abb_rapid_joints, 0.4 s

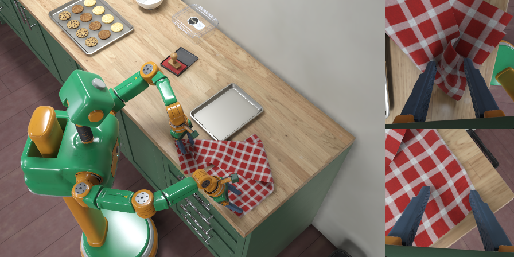R joints 102 16 -99 52 -96 61 32, 596 -111 935, 58 7 -81, 11 -99 0, 59. L joints -62 146 78 101 -75 85 30, 390 107 939, 17 -2 -99, -57 -82 -8, 41. Torso joints 711. Camera 519 -808 2439, -6 55 -83, 100 8 -2
T_ROB_R: MoveAbsJ [101.8,16.4,-99.3,51.5,-95.6,61.2,32.2], vmax, fine, tool0;
T_ROB_R: g_MoveTo 59.4;
T_ROB_L: MoveAbsJ [-61.7,146.0,78.1,101.1,-74.9,84.6,30.1], vmax, fine, tool0;
T_ROB_L: g_MoveTo 41.0;
Set_torso [711.0];

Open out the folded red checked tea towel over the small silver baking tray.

T_ROB_R: MoveAbsJ [100.3,16.0,-99.7,50.7,-96.0,59.9,32.1], vmax, fine, tool0;
T_ROB_L: MoveAbsJ [-61.4,146.1,74.1,102.4,-75.4,80.5,30.6], vmax, fine, tool0;
